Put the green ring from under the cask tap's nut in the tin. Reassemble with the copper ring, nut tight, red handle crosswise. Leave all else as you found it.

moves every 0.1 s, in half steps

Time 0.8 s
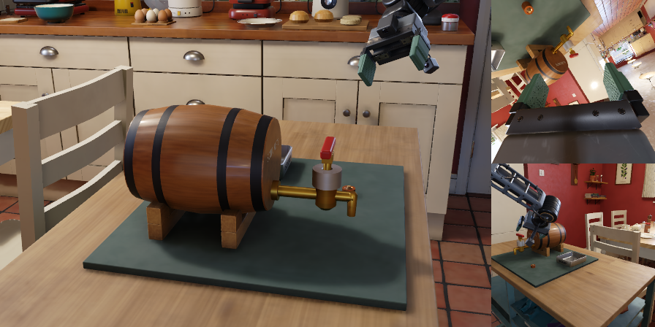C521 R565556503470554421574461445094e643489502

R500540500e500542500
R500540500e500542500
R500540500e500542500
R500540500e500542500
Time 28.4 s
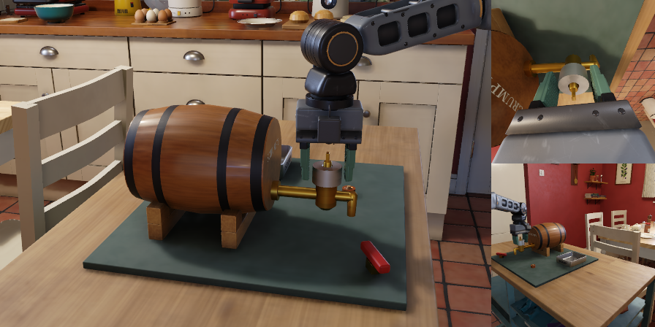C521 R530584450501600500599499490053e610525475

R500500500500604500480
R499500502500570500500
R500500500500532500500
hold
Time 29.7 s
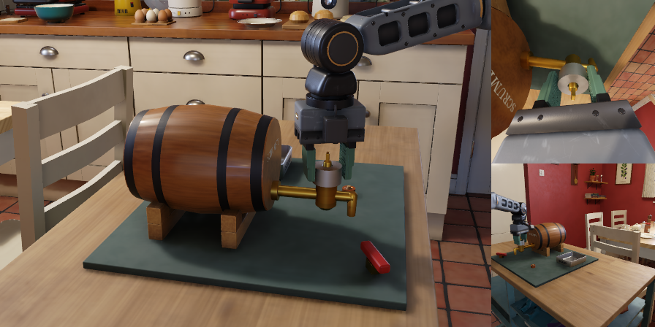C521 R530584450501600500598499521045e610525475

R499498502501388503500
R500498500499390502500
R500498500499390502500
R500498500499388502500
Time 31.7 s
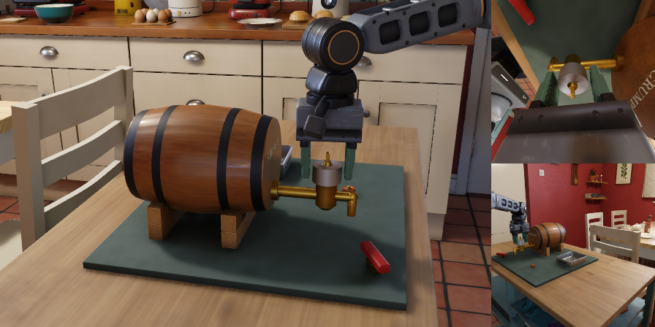C521 R530584450500600500401500513053e611524475

R500500500500612500500
R500500500500610500500
R500500500498610499500
R500500500499612497500
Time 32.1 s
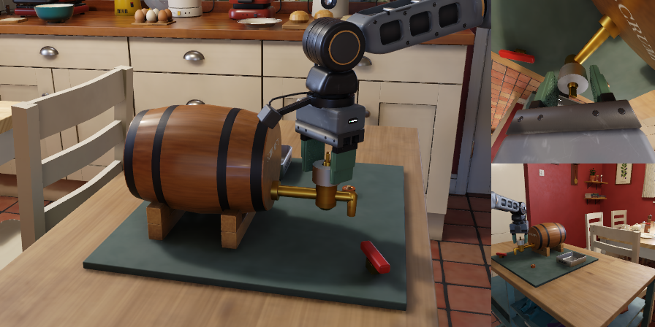C521 R530584450499600500451500587053e611524475

R500500500499612497500
R500500500500612500500
R500500500500612500500
R500498500500612500500
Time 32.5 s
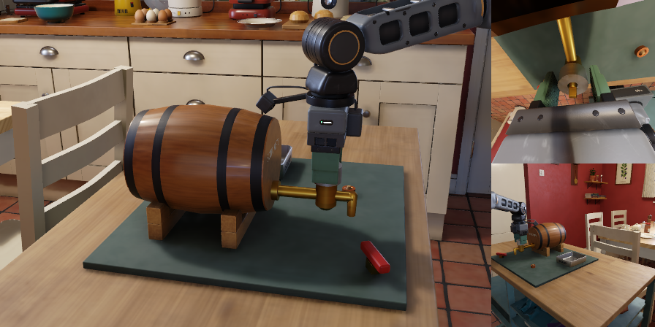C521 R530584450500600500532500595053e611524475

R500500500499612497500
R502500501498612499500
R500500500500610500500
R500498500501610498500
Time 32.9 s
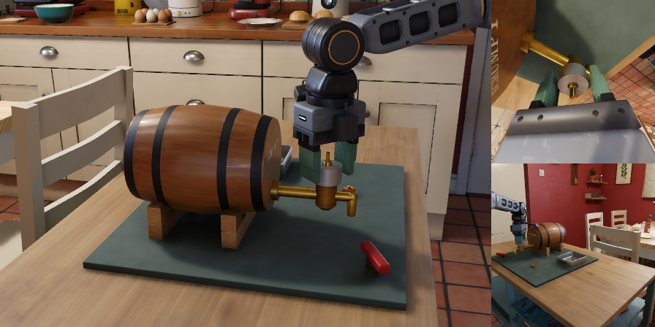C521 R530584450500600500591500541053e611524475

R500500500501612498500
R499500502500612500500
R500500500500612500500
R500500500500606500480
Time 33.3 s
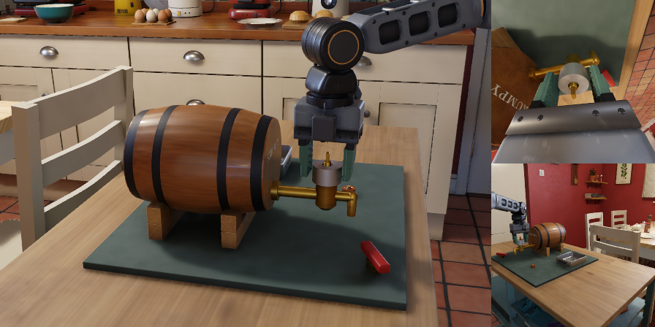C521 R530584450500600500592500460053e610524475

R500500500500568500500
R500500500500522500500
R500500500500466500500
R500500500500420500500
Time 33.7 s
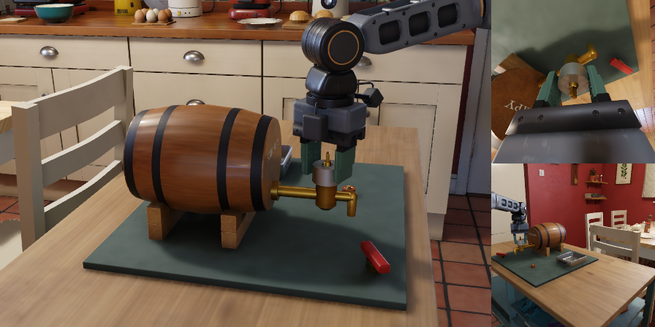C521 R530584450500600500582500443045e610524475

R499498502500400500500
R499498502499396502500
R499498502499394502500
R499498502499394502500
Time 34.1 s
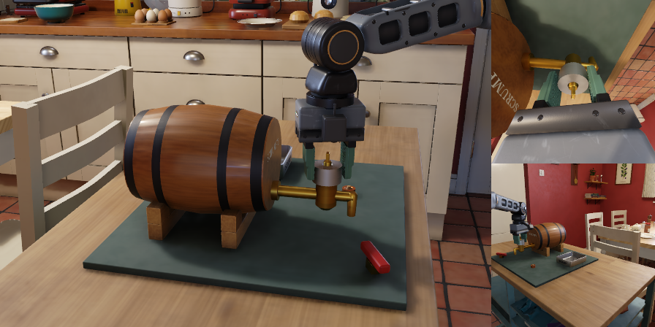C521 R530584450501600500599500516045e610524475

R499498502499396502500
R499498502499396502500
R499498502499396502500
R499498502499396502500
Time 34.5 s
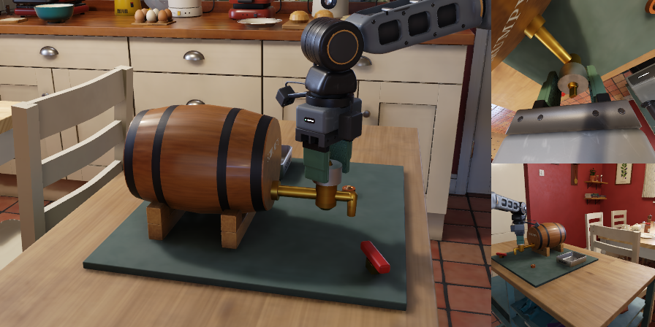C521 R530584450501600500560499580045e610525475

R499498502499394502500
R499498502499394504500
R500498500499396504500
R500496500499396502500
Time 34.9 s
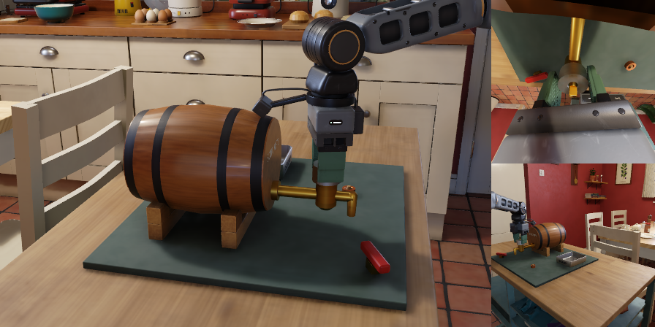C521 R530584450500600501486499599045e611524475

R500496500500396500500
R499496502500396500500
R500496500500396500500
R500496500499394502500
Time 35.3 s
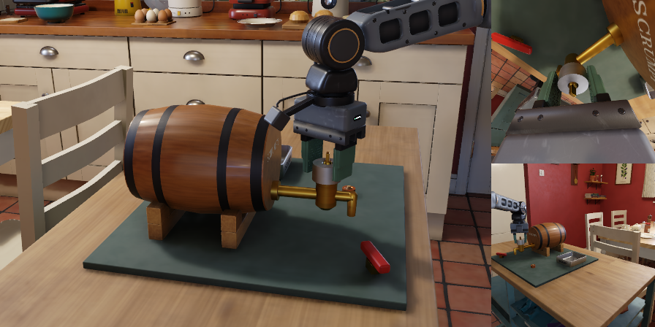C521 R530583450500600500421500561045e611524475

R500496500499396502500
R500496500500404500500
R500498500500438500500
hold
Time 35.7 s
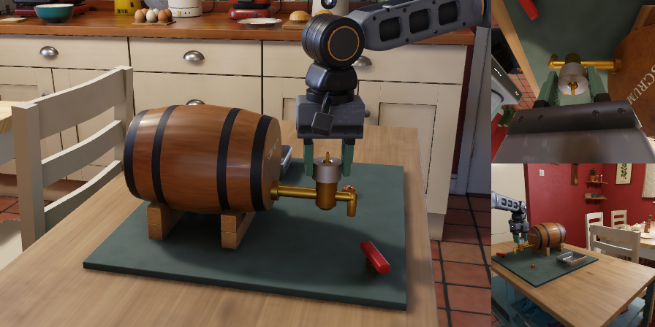C521 R530583450500600500400500500045e611524475

hold
hold
hold
R500490500
R500482500
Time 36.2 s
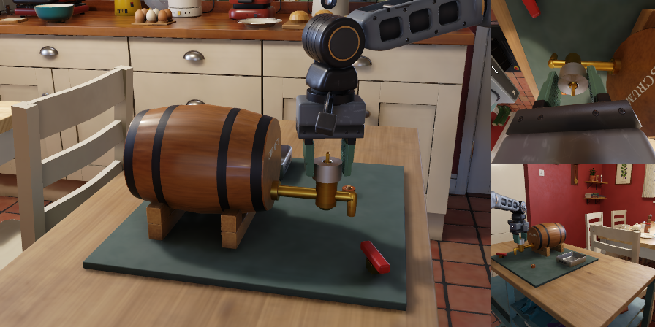C521 R530582450500600500400500499045e611524475

R500474500
R500466500
R502462501
R502462501500502500500
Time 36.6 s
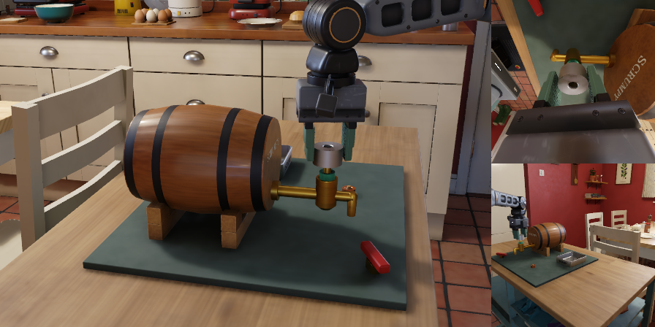C521 R530575450500600500400500499045e611524475

R504464501500514500500
R511466506500532500500
R532478518500548500500
R551492529501558498500
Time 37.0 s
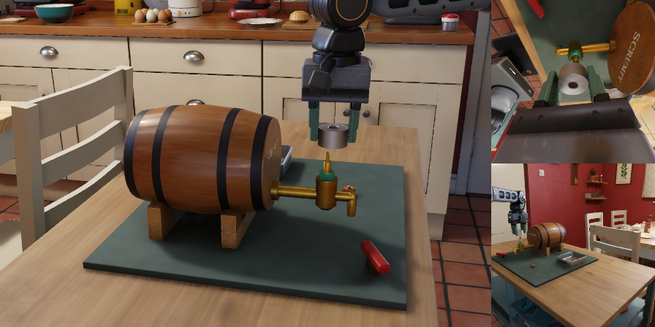C521 R533569451500600500402500521045e615521477

R565502533501562498500
R565508533501564498500
R558518533500566500500
R550530528500566500500
